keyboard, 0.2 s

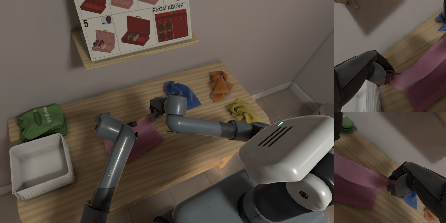R 32 817 558, 0 100 -2, -45 2 89, 0, tips 15 44 121, 24 56 124, 6 56 124, -13 51 121. L -159 815 469, 1 100 0, 46 0 -89, 0, tips 16 -44 121, 24 -57 124, 6 -56 124, -13 -52 121. Base. Camera 1757, 8 81 58, 100 -10 0

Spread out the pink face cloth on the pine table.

R> a8 f18 w16 k1 l1 L> a8 f18 w16 k1
